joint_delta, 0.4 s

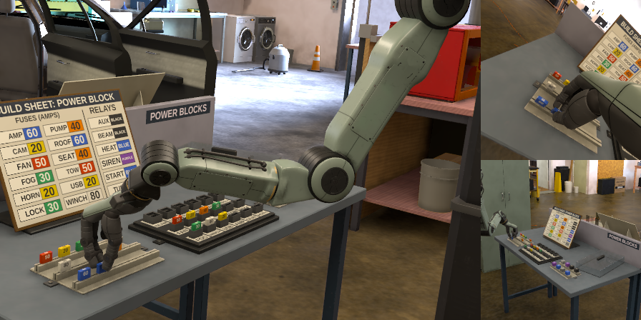R joints -53 22 78 -29 -77 52, 520 447 39, 0 0 -100, 100 3 0, 6, tips 20 42 149, 31 68 150, 8 68 150, -13 48 79. Torso joints 780. Base. Camera -454 1342 613, 57 -78 -25, -80 -60 8

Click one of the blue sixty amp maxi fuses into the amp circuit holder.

R505497562508451467494t504533486i497484493m499487492r500500496 B500500500
